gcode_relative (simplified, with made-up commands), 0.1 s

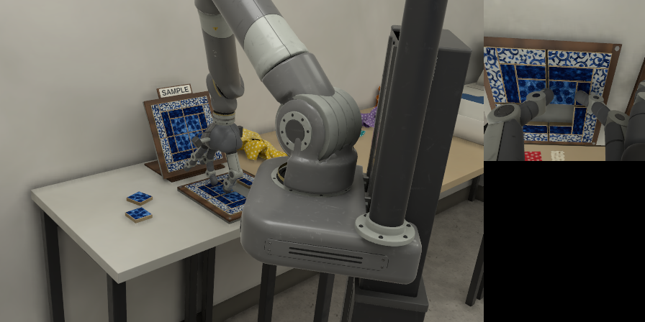R 311 -437 840, 0 0 -100, 77 -64 0, 35, tips 0 -30 176, 30 118 163, 0 28 178, -30 123 158. Base. Camera 53 917 1482, 14 -91 -39, -98 -17 6

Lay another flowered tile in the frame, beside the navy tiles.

G91 G1 X0.0 Y0.0 Z0.0 A0.0 B0.0 C0.0 S37.0
